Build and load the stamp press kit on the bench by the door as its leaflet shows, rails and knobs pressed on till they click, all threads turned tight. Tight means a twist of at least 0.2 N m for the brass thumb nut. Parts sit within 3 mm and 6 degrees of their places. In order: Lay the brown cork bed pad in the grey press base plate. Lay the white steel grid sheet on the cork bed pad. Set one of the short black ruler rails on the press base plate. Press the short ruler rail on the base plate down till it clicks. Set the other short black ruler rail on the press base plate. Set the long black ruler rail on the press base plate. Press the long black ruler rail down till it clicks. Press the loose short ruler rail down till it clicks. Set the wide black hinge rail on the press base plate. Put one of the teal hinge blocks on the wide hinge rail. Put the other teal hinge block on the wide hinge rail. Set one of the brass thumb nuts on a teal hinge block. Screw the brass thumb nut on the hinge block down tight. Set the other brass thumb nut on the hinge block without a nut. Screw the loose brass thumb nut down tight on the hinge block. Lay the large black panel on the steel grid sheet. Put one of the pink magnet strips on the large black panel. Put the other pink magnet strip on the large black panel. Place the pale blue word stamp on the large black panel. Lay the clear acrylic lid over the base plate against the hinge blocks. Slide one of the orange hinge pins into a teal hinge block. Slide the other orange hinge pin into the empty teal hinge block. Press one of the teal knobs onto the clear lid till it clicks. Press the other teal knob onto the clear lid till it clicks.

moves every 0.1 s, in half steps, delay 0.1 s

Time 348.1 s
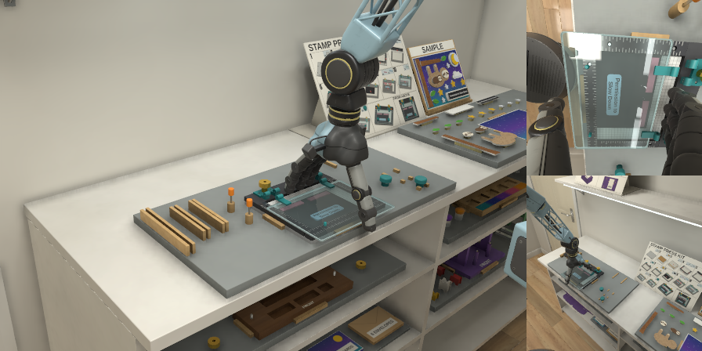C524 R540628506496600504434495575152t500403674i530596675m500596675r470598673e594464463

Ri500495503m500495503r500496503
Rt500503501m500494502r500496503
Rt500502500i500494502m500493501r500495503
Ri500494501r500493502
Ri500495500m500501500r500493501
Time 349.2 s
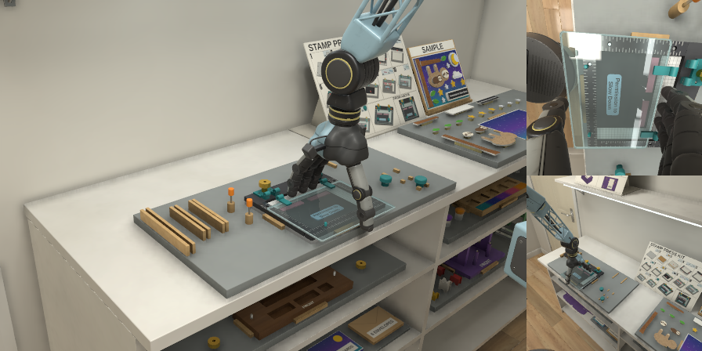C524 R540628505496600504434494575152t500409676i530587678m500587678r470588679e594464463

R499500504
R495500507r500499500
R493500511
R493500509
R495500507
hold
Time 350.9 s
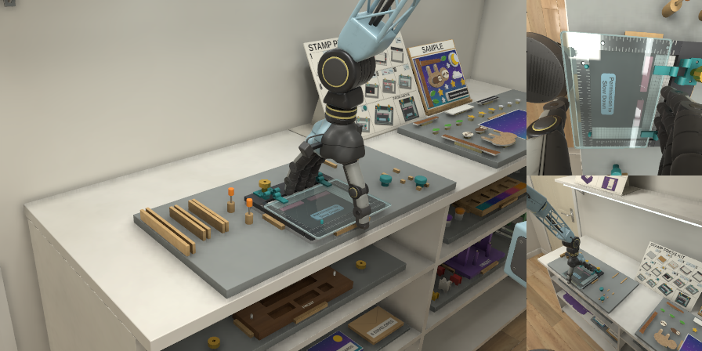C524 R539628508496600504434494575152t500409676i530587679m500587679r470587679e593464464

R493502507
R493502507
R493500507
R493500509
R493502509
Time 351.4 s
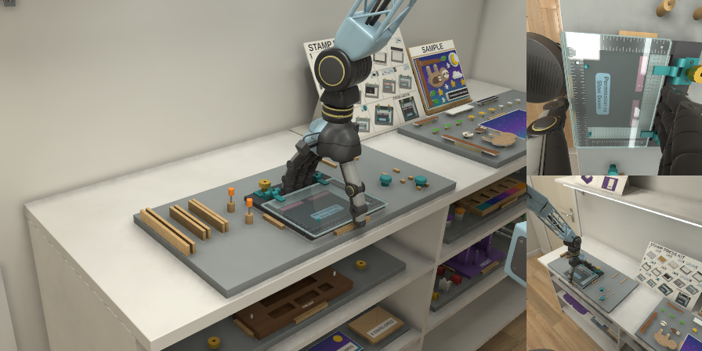C524 R537628509496600504434494575152t500409676i530587679m500587679r470587679e593465465

R493502509
hold
hold
R500500500
hold
hold
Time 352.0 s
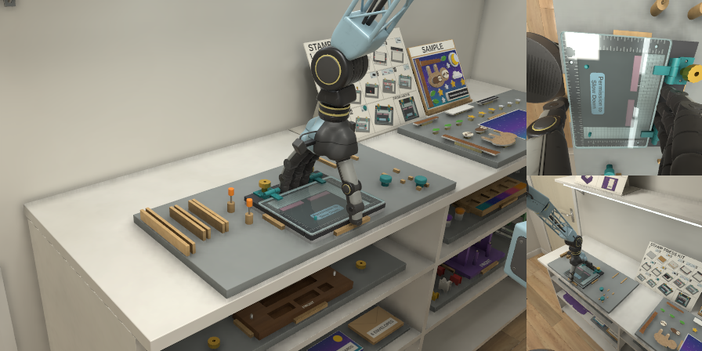C524 R536628511496600504434494575152t500408676i530587678m500587678r470587679e592466465

hold
Rt500501500i500499500m500499500
Rt500499500i500499500m500499500
Ri500501500m500501500r500501500
Rt500499500
Rt500499500i500502500m500502500r500502500
Ri500502500
Rt500496498i500504499m500504499r500504498
Ri500505498m500505498r500504498
Rr500504498
hold
Rm500502499r500502499
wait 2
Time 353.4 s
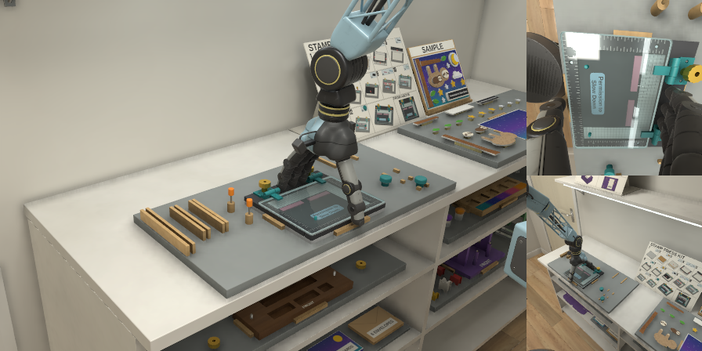C524 R536628511496600504434495575152t500404674i530594676m500594676r470594676e592466466

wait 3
R500496500
R500494500
R500490500
R500486500
R500478500
R502474500
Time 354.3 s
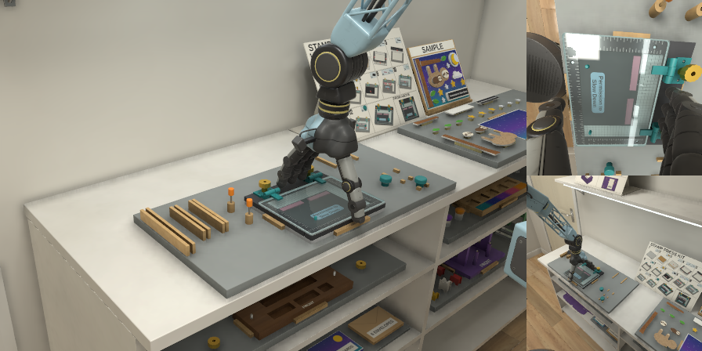C524 R536626511496600504434494575152t500404674i530594676m500594676r470595676e593465465

R502478500
R500488500
hold
hold
hold
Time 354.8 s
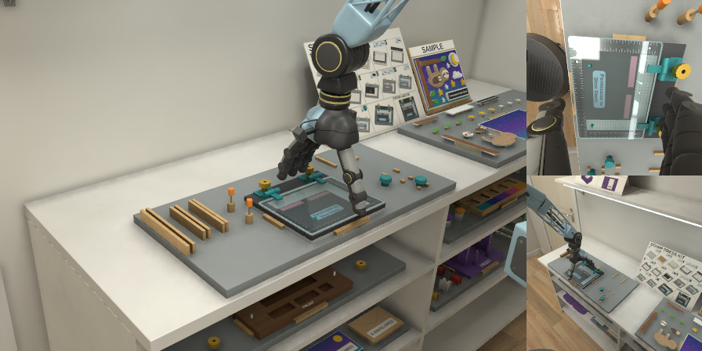C524 R536622511496600504434494575152t500404674i530594676m500594676r470595676e595463463

Ri500502499r500502499
Rt500501501i500510495m500499501r500510495
Rt500502501i500520489m500498501r500517491
Rt500503502i500521487m500496502r500520489
Rt500503502i500520486r500517489
Ri500513490r500514489
Rr500509492
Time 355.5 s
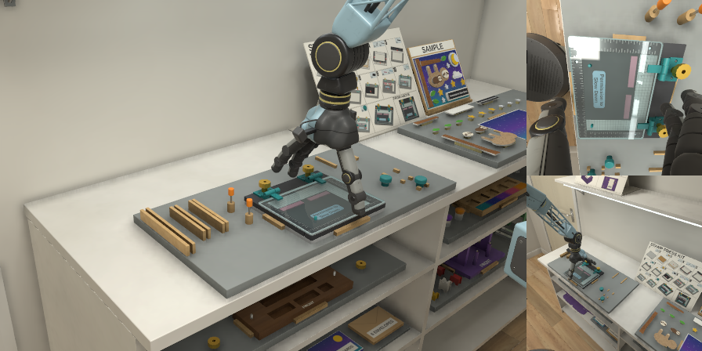C524 R536622511496600504434495575152t500405675i530616664m500592678r470615665e595463463

Ri500504497
Rt500501500
R500496500500498500500t500504500m500496500
R500488500t500507499m500493500
R498482500498492502500t500510499m500490500
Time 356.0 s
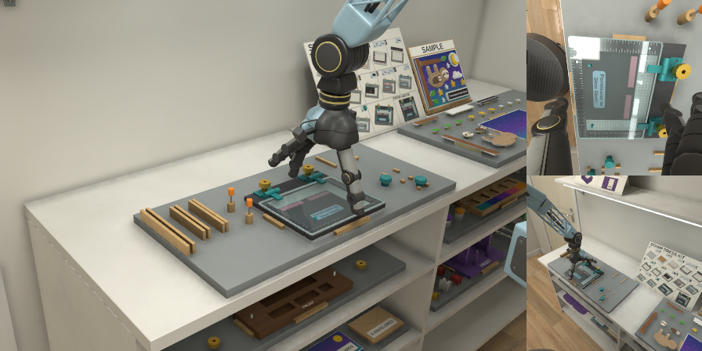C524 R536622511496600504434495575152t500407676i530624657m500591678r470624657e595463463

R494478499494484503500t500510499m500490500
R490478497490472503500t500510500m500489500
R483482496487460506500t500508500m500489500
R481488494485450508500t500507500m500489500
R479494495481446509500t500506500m500489500
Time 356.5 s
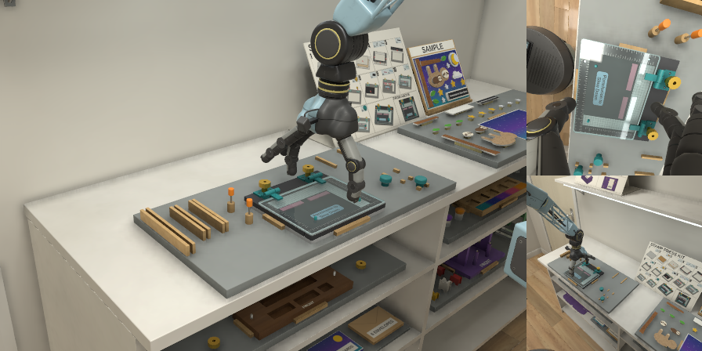C524 R534617510494600498421496561127t500423676i530624657m500573678r470624657e601462467

R477496495481444509500t500506500m500489500
R475498493481444509500t500507500m500489500
R477498493481444507500t500508500m500489500
R475498493480444503500t500509500m500489500
R473498493480444501500t500509499m500488498
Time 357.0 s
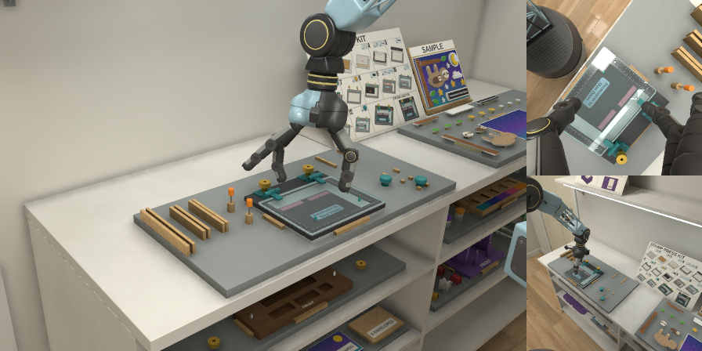C524 R528616508493598480402497518102t500431676i530624657m500557678r470624657e606469482

R473500491479444497500t500509499m500488493
R473500493479444495500t500509500m500488489
R473502493481444492500t500509500m500489485
R473502493483444492500t500509500m500490488
R472502489483444492500t500509498m500490493
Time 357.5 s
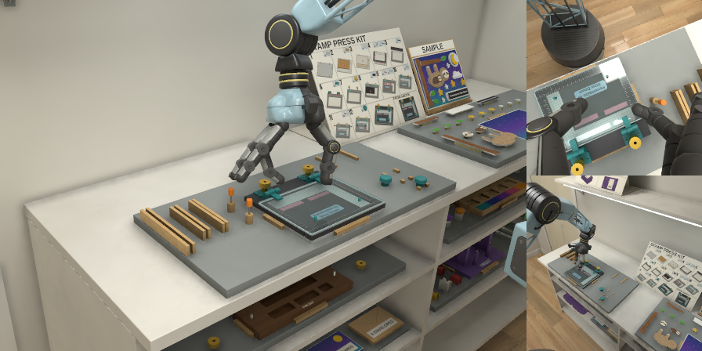C524 R523616506508593465404499474074t500442676i530624657m500540670r470624657e600483494

R472500489483444490500t500510493m500490497
R472502489484444488500t500511488m500490499
R472502489488444485500t500512484m500490499
R472502487490442483500t500511488m500495500
R472502487492442483500t500510492m500495500
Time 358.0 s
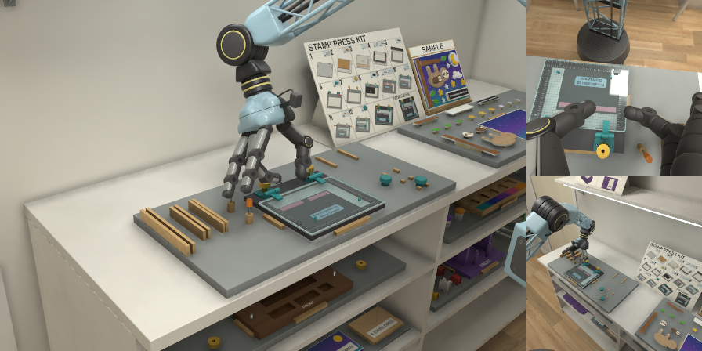C524 R516616504537585463431499428040t500460665i530624657m500523660r470624657e585499496

R472502487491442481500t500507497m500496500
R472502485493444481500t500506500
R472502485495444480500t500505501
R472502485497442480500t500507501
R474502485499442480500
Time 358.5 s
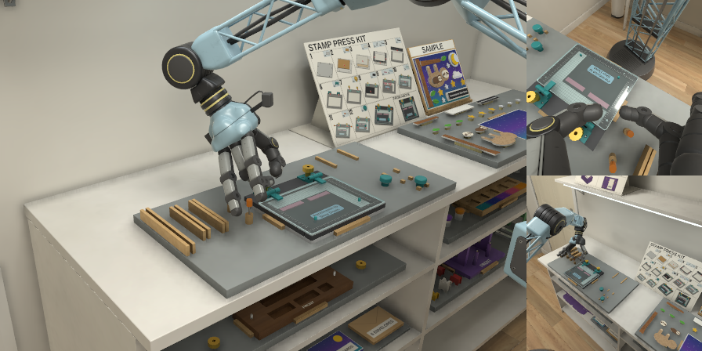C524 R510616501563576482473500404023t500471658i530624657m500518660r470624657e567513488

R476504483502442482500t500505500
R476502483506442481500t500505499
R478500485508442481500t500505499
R478502485510442481500t500500499m500499499
R478502485510442483500t500501499i500495504m500496499r500497503e464484422
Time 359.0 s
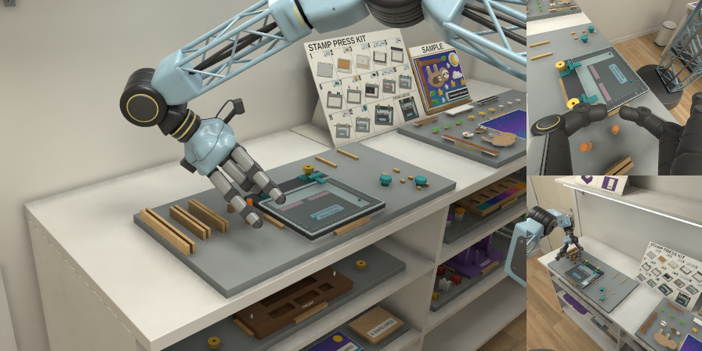C524 R504616498575564518522501403016t500478658i530624657m500517660r470624657e554519474

R480502484508444483500t500502500i500501500m500500501r500501500e469476419
R482500486506452485500t500501500i500499501m500499500r500499501
R487502492505462489500t500501501i500503497m500502501r500501499
R494502497505476493500t500501500
R498500496504486498500
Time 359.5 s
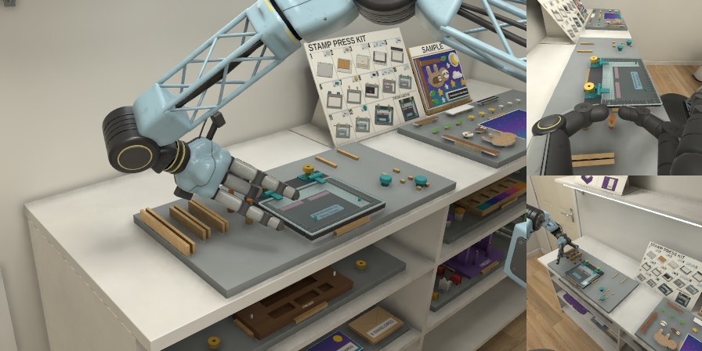C524 R499616496569552550559500419013t500480657i530623658m500516660r470624658e547516459

R498502498t500501500
R500502500
R502504500
hold
R500502500
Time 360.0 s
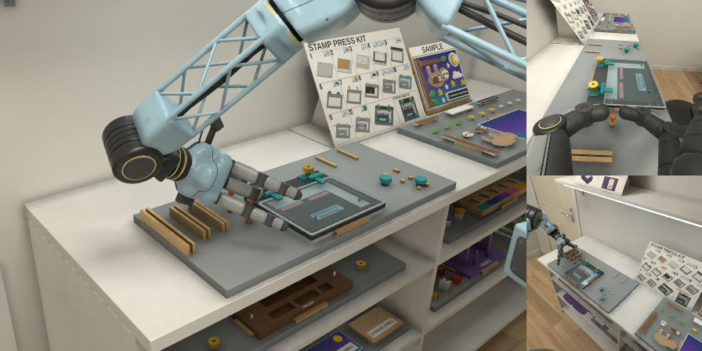C524 R498617496565550557566501425013t500480658i530625656m500517660r470624657e547515457

R500502500
R500504500
hold
R502502500
R500502500
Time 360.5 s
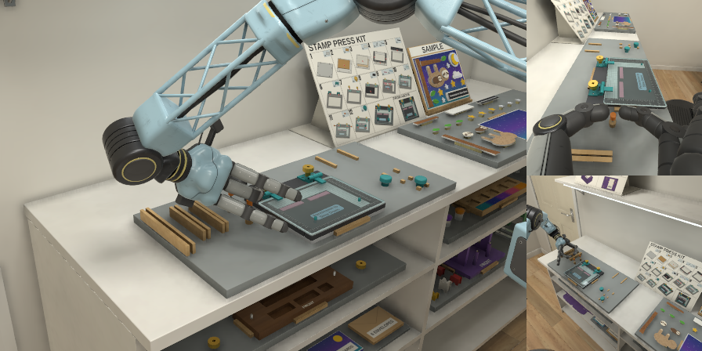C524 R498617496565550557566501425013t500480658i530625656m500517660r470624657e547515457

R500502500
R500502500
R502502500
R502504500
R500506500
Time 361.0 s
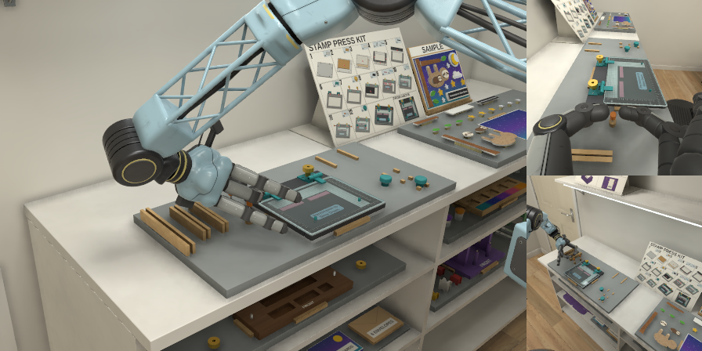C524 R498618496565550557566501425013t500480658i530625656m500517660r470624657e546516457

R500508500
R500508500
R502508500
R500506500
hold
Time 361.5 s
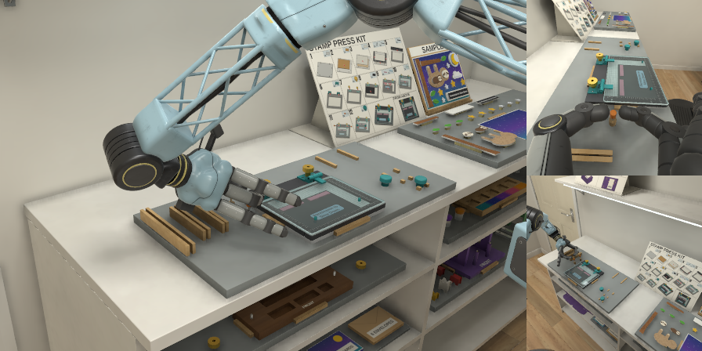C524 R498620496565550557566501425013t500480658i530625656m500517660r470624657e546517457

R500500500
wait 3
R500506500
R500512500
R500520500
R500522500
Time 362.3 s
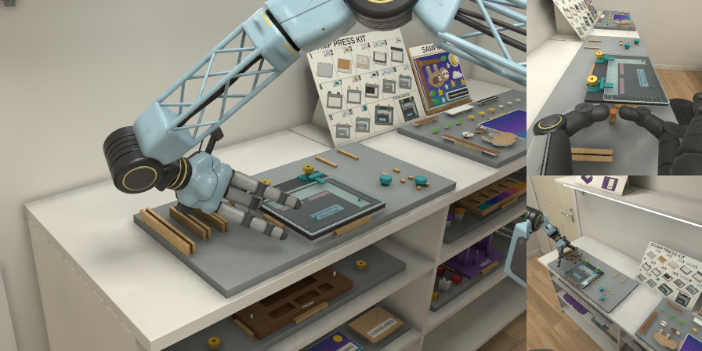C524 R498621496565550557566501425013t500480658i530625656m500517660r470624657e545518457

R500518500
R500512500
hold
hold
hold
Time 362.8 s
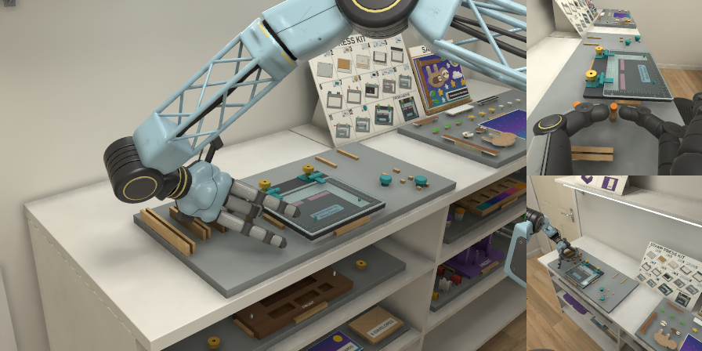C524 R498626496565550557566501425013t500480658i530625656m500517660r470624657e544521457

Rt500502500m500498500
Rt500505500m500495500
hold
Rt500504500m500495500
Rt500504500m500495500
Rt500499500m500499499
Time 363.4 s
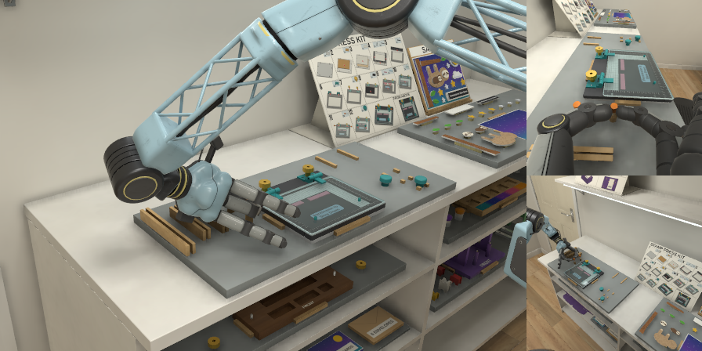C524 R498626496565550557566501425005t500485658i530625656m500513661r470624657e544521457

Rt500501499i500498502m500496497r500498502
Rt500503497i500495504m500492495r500493506
Rt500505496i500493506m500491495
Ri500492506r500492506
Rt500506496i500492506m500491495r500492506
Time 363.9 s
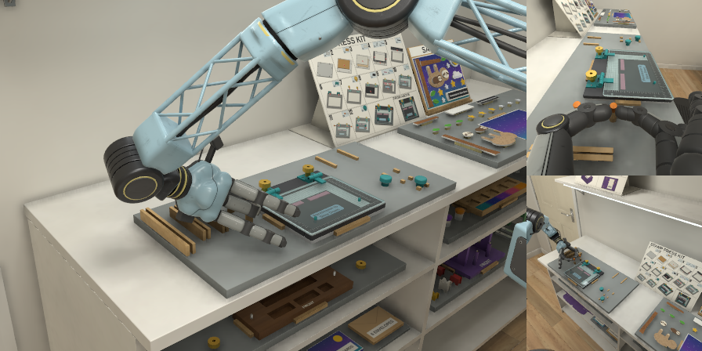C524 R498626496565550557566501425004t500484658i530620661m500512660r470619662e544521457

Ri500492506r500492506
Ri500492505r500492505
Ri500492505r500492505
R500498500i500492505r500492505
R500494500i500493504r500492505
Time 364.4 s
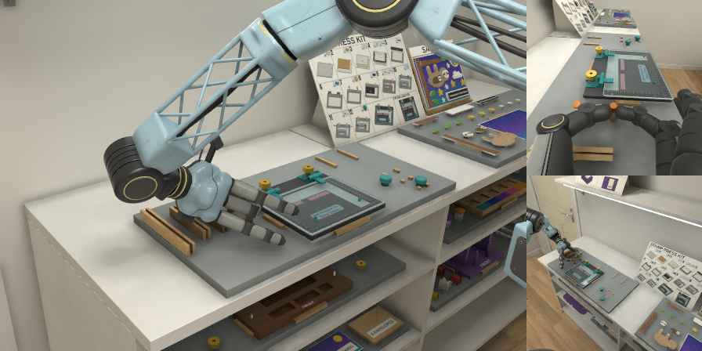C524 R498626496565550557566501425004t500484658i530608669m500512660r470607670e544521457

R502486500i500493504r500492505
R502478500i500493504r500494503
R507470505496500502500
R514466514491502507500i500494503
R528466533480504515500r500498501
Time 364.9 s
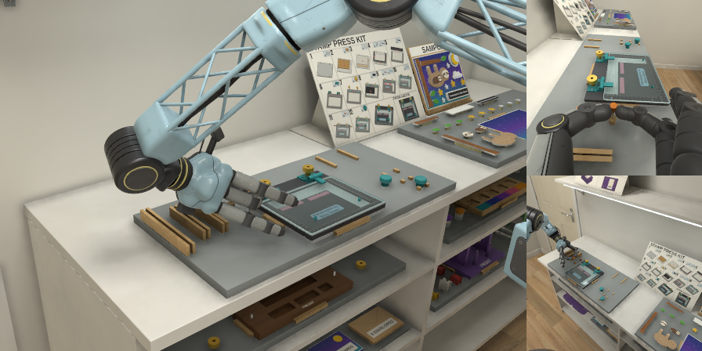C524 R498621496564551557566500425004t500484658i530598674m500512660r470598675e546517457

R545468551469506524500
R554476562464508531500e597406580
R554484560462508531500
R552492556464508531500
R550496556463508529500
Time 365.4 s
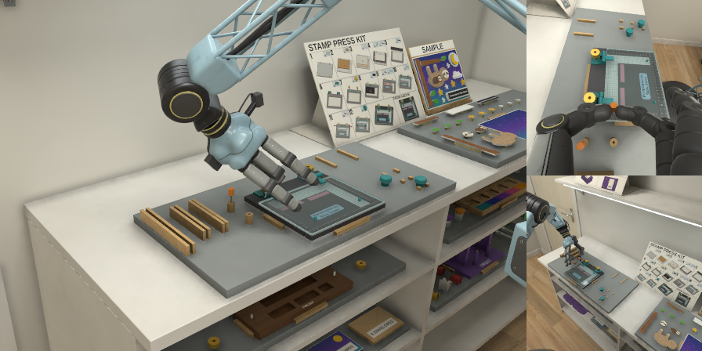C524 R509616508553576537563494423004t500484658i530595676m500512660r470596676e564498473

R552496558463508529500
R549496554465506529500
R547496554465506529500
R549498554465506529500
R550500556465508529500
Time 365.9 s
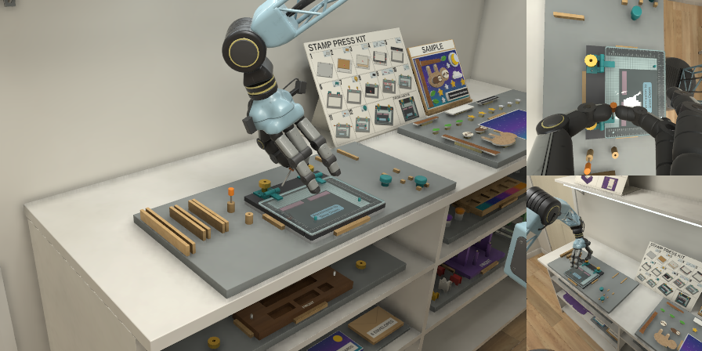C524 R521615521533594510561486422004t500484658i530595676m500512660r470596676e589488491

R550504556467508528500
R547504554467506528500
R548508556466506531500
R550512558466506531500
R554516560464508531500
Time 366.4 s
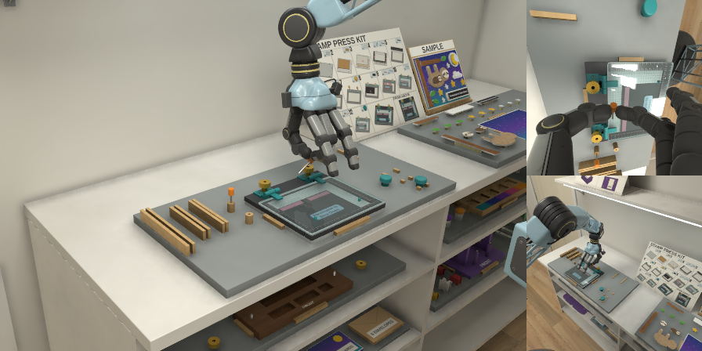C524 R532616534509598482561480424004t500484658i530595676m500512660r470596676e616490508

R554518558464508531500
R554528560464508533500e605580565
R552540558466506533500
R540546545473506526500e582598554
R526542529482504516500e562590542
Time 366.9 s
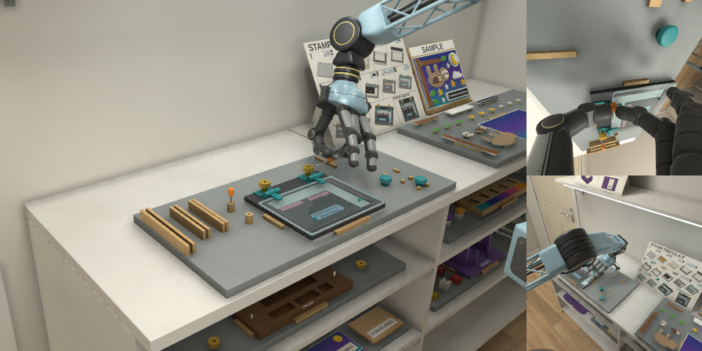C524 R544622547485589457563475427004t500484658i530595676m500512660r470596676e642507524

R509528511491502507500e540566527
R502518504e522542515
hold
hold
hold
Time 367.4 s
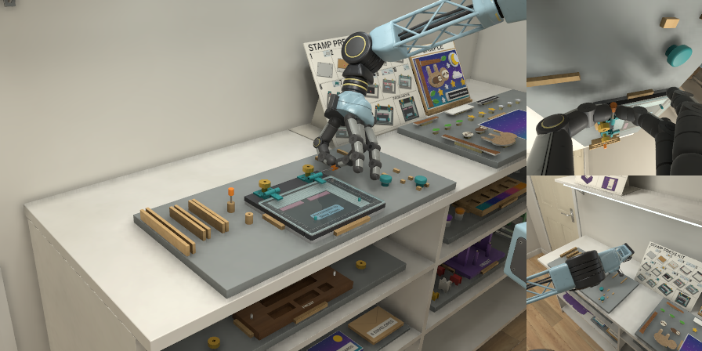C524 R547628551478583450564473428004t500484658i530595676m500512660r470596676e651522531

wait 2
R500502498
R501506496e509512505
R501508496e515518506
R501506496e515520506
R498500496e511516505
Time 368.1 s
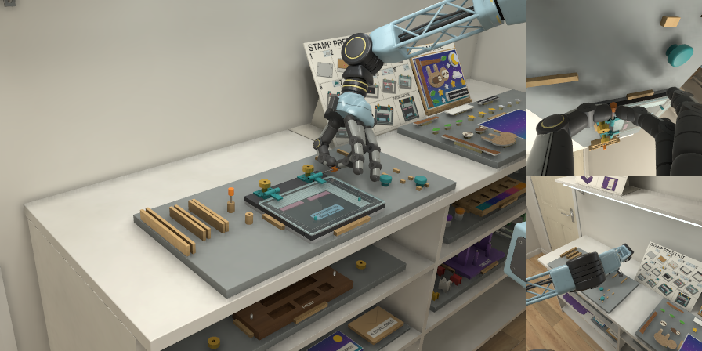C524 R547629550478584450564473428004t500484658i530595676m500512660r470596676e653524531

R495498495e509516505
R493498495e505516505
Re504512503
R498500498
hold
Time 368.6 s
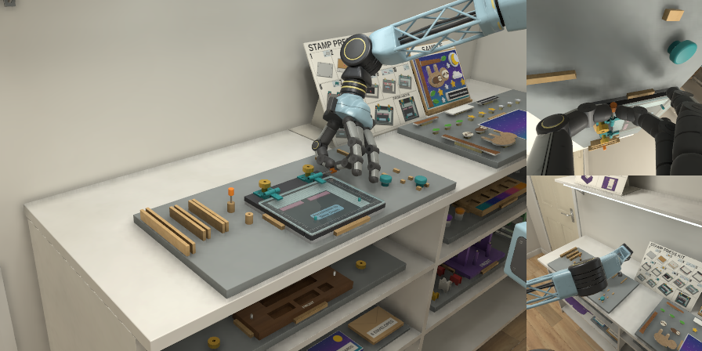C524 R546630549478584450563473428004t500484658i530595676m500512660r470596676e655527532

hold
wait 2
R498500498
R496500497
R495498495
R495498495
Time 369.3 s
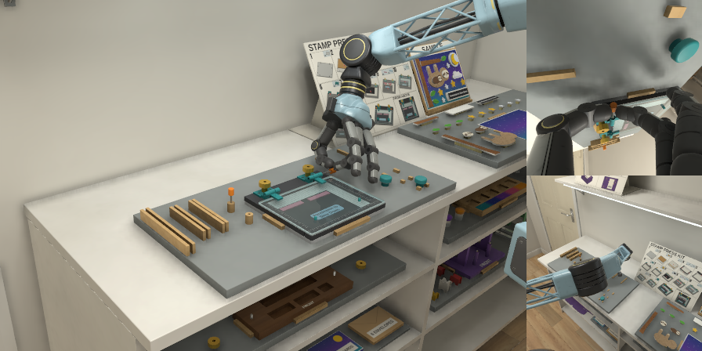C524 R546630549478583450563473428004t500484658i530595676m500512660r470596676e655527532

R495498495
R493500493
R491500493
R491500491t500507496m500491496r500499500
R493500493
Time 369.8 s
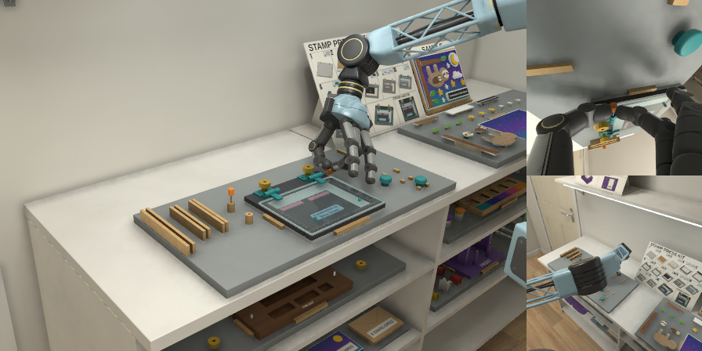C524 R544629547478584450563473427004t500484658i530595676m500512660r470596676e654527532

R493500493
R493498493
R491500491
R491500493
R491500493
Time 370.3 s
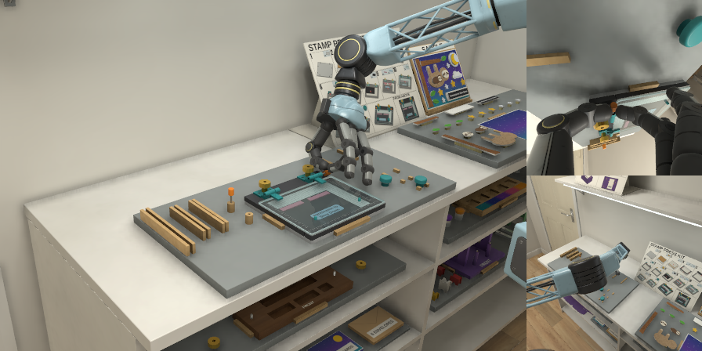C524 R542629545478584450563473427004t500485658i530595676m500512661r470595676e652527532

R491500493
R491500491
R491500491
R493500491
R495500495
